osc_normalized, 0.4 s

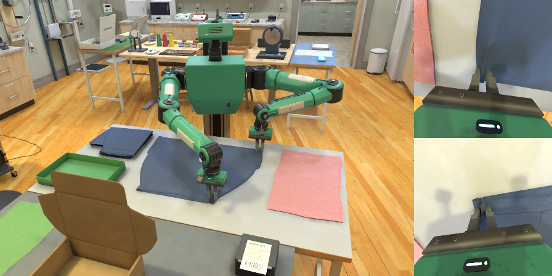R 778 -9 16, -1 0 -100, -27 -96 0, 14. L 405 224 14, 1 -1 -100, -27 -96 1, 14. Base. Camera 1832 33 854, -88 -5 -47, -3 100 -3

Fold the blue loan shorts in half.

[-0.007, -0.030, -0.002, 0.003, -0.001, -0.009, 0.87, -0.011, -0.027, 0.000, -0.002, -0.004, 0.001, 0.92, 0.000, 0.000, 0.000]
